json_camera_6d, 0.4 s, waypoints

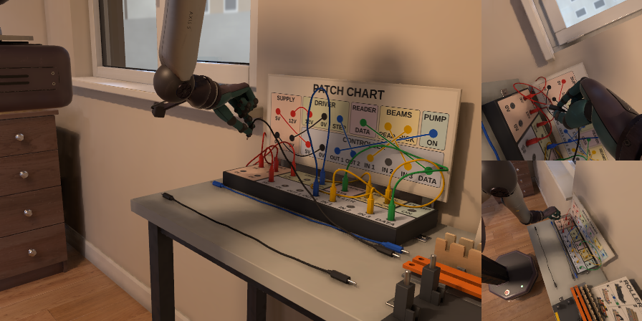R 19 -76 1025, 62 67 41, 24 -66 71, 1, tips 16 35 124, 16 57 126, 7 44 67, -10 41 59, -22 41 53. Base. Camera 332, 1 -97 -25
{"arm": {"position": [0.019, -0.076, 1.025], "rotation": [-0.750, 0.338, 0.568, 0.242, -0.659, 0.712], "gripper": 0.001, "thumb": [0.016, 0.035, 0.124], "index": [0.016, 0.057, 0.126], "middle": [0.007, 0.044, 0.067], "ring": [-0.010, 0.041, 0.059], "little": [-0.022, 0.041, 0.053]}, "base": [0.000, 0.000, 0.000]}

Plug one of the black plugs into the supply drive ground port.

{"arm": {"position": [0.031, -0.065, 1.032], "rotation": [-0.656, 0.581, 0.481, 0.241, -0.443, 0.863], "gripper": 0.000, "thumb": [0.016, 0.044, 0.122], "index": [0.017, 0.049, 0.124], "middle": [0.007, 0.044, 0.066], "ring": [-0.010, 0.041, 0.058], "little": [-0.022, 0.041, 0.053]}, "base": [0.000, 0.000, 0.000]}
